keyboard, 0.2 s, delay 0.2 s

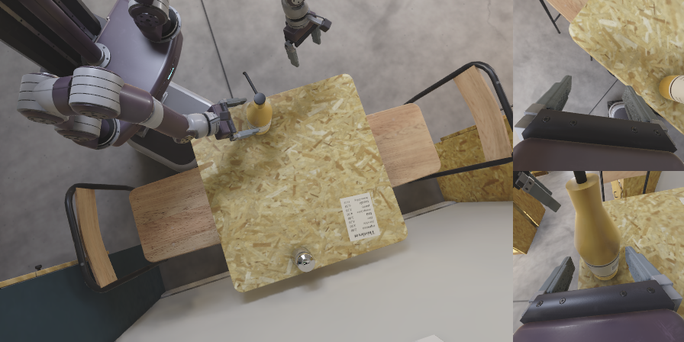R -28 976 283, 79 53 31, 36 0 -93, 94. L 157 976 499, 29 92 -28, -68 -1 -73, 94. Camera 1855, 0 99 11, 100 0 0

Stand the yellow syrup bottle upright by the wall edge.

R> d17 f1 w7
